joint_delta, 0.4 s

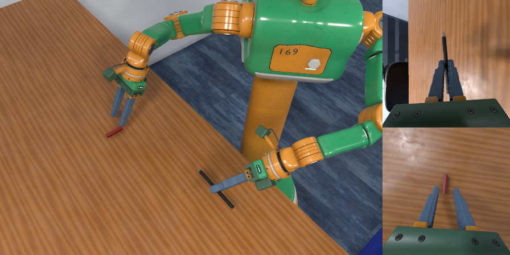R joints -48 33 66 130 -129 90 27, 198 -456 51, 30 -30 -90, -70 -71 0, 30. L joints 62 5 -74 73 -100 43 -89, 406 -172 76, 13 -79 -60, -54 45 -71, 7. Torso joints 704. Camera 887 -200 894, -63 -5 -78, -10 99 2

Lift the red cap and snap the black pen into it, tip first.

R524493416443439433494500 L500500500501500500500493
